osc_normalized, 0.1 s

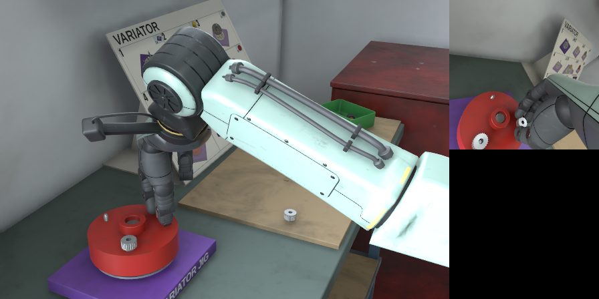R 613 -51 892, 1 0 -100, 67 -74 0, 14, tips 18 40 148, 32 70 150, 8 75 151, -13 50 69. Camera 237 451 1278, 44 -79 -43, -88 -48 0

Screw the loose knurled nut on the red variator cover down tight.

[0.000, 0.001, 0.000, 0.000, 0.000, 0.000, 0.69, 0.000, 0.000, 0.000, 0.000, 0.000, 0.000, 0.000, 0.000, 0.000, 0.000, 0.000, 0.000]
